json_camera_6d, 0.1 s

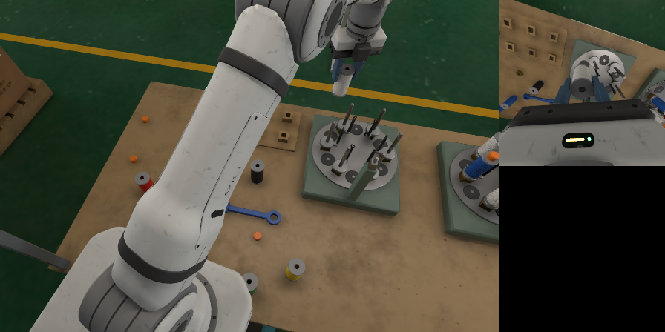R 244 -234 763, 0 51 86, 99 -11 7, 39. Base. Camera 1605, -1 -51 -86
{"arm": {"position": [0.244, -0.234, 0.763], "rotation": [-0.132, -0.852, 0.507, 0.991, -0.112, 0.070], "gripper": 0.039}, "base": [0.000, 0.000, 0.000]}

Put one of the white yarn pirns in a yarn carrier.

{"arm": {"position": [0.282, -0.216, 0.778], "rotation": [-0.114, -0.853, 0.509, 0.993, -0.103, 0.050], "gripper": 0.000}, "base": [0.000, 0.000, 0.000]}
